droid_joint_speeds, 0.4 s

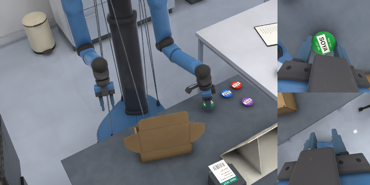R joints -25 0 116 -5 -95 13, 471 -59 146, 36 6 -93, 17 -99 0, 40. L joints 33 1 98 -7 -94 55, 386 446 39, 0 14 -99, 100 -2 0, 56. Torso joints 725. Base. Camera 1687 249 1412, -72 -9 -69, -2 99 -11

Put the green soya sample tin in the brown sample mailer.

[0.00, 0.00, 0.00, 0.00, 0.00, 0.00, 0.58, 0.00, 0.01, 0.08, 0.00, -0.08, -0.01, 0.51, 0.000, 0.000, 0.000, 0.000]
